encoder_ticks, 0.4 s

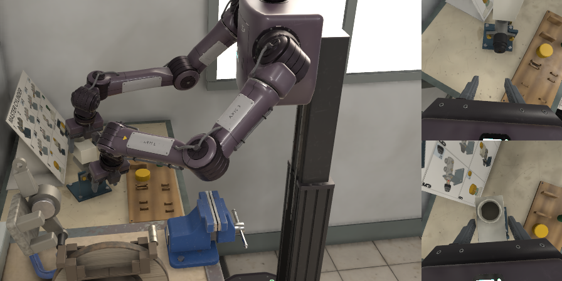R joints 40 5 -25 58 -48 -91 -52, 622 -157 965, 16 -30 -94, -89 -46 0, 70. L joints 46 27 -62 77 -56 -23 50, 546 29 930, 21 -42 -88, -89 -46 0, 56. Torso joints 892. Base. Camera 422 1439 1880, -12 -86 -49, -99 13 2
2507,2102,1768,2706,1500,1015,1457,70,2566,2356,1342,2924,1413,1785,2621,56,892,0,0,2048

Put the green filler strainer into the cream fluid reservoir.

2415,2049,1922,2891,1347,882,1368,57,2566,2357,1342,2926,1413,1784,2622,56,892,0,0,2048
